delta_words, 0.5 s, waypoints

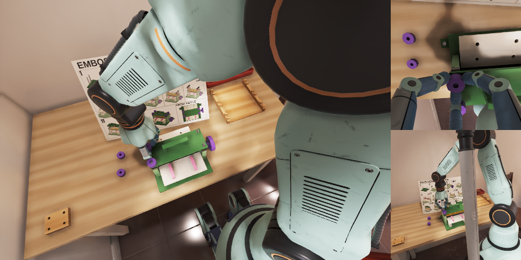R -151 514 236, 0 100 0, 97 0 -23, 21, tips 0 -18 146, 15 11 146, -17 9 146. Base. Head -22 60. Camera 642, 0 87 50, 100 0 0

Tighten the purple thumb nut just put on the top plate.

R up 5 ccw 16 open 17t500491500i507503500m493504500 B500500500 E500499
